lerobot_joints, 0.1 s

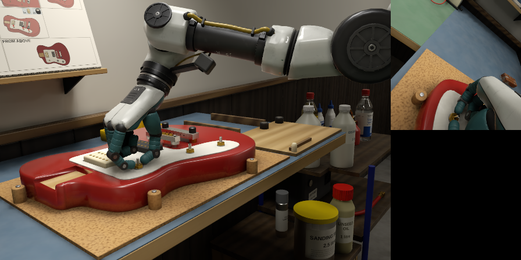R joints 45 2 58 33 -84 -59, 615 -160 52, 0 0 -100, 50 87 0, 4, tips 18 33 106, 18 60 108, 7 44 70, -10 41 62, -22 41 57. Torso joints 441. Base. Camera 343 369 258, 29 -93 -24, -96 -29 -4
{"j1.pos": 45.3, "j2.pos": 2.4, "j3.pos": 57.7, "j4.pos": 33.5, "j5.pos": -84.2, "j6.pos": -59.4, "grip.pos": 4, "thumb_x.pos": 18.3, "thumb_y.pos": 32.9, "thumb_z.pos": 106.3, "index_x.pos": 18.3, "index_y.pos": 59.5, "index_z.pos": 108.0, "middle_x.pos": 6.6, "middle_y.pos": 43.8, "middle_z.pos": 69.6, "ring_x.pos": -9.9, "ring_y.pos": 41.1, "ring_z.pos": 62.4, "little_x.pos": -21.9, "little_y.pos": 40.8, "little_z.pos": 56.5, "t1.pos": 441.1, "forward.pos": 0.0, "left.pos": 0.0, "turn_left.pos": 0.0}

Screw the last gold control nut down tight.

{"j1.pos": 45.1, "j2.pos": 2.3, "j3.pos": 57.8, "j4.pos": 33.5, "j5.pos": -84.1, "j6.pos": -59.3, "grip.pos": 8, "thumb_x.pos": 19.2, "thumb_y.pos": 31.0, "thumb_z.pos": 105.8, "index_x.pos": 17.2, "index_y.pos": 62.8, "index_z.pos": 108.4, "middle_x.pos": 6.6, "middle_y.pos": 43.8, "middle_z.pos": 68.9, "ring_x.pos": -9.9, "ring_y.pos": 41.1, "ring_z.pos": 62.6, "little_x.pos": -21.7, "little_y.pos": 40.8, "little_z.pos": 56.5, "t1.pos": 441.1, "forward.pos": -0.2, "left.pos": 0.1, "turn_left.pos": 0.0}
